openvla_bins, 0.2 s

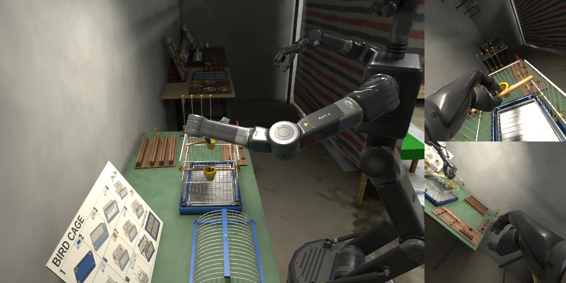R 358 -379 1600, -31 88 37, -93 -21 -30, 22, tips 15 28 125, 23 65 126, 6 66 125, -10 40 66, -21 39 59. L -15 -10 1269, 19 64 75, 10 75 -66, 5, tips 15 -34 125, 25 -54 126, 6 -55 125, -10 -43 56, -22 -42 51. Base. Camera 752, -2 -90 -44

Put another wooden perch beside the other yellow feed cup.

128 128 128 128 128 128 60 128 128 128 128 128 128 128 128 128 128 128 128 128 128 128 130 142 134 128 122 141 0 128 128 128 128 128 128 128 128 128 128 128 128 128 128 128 128 128 128
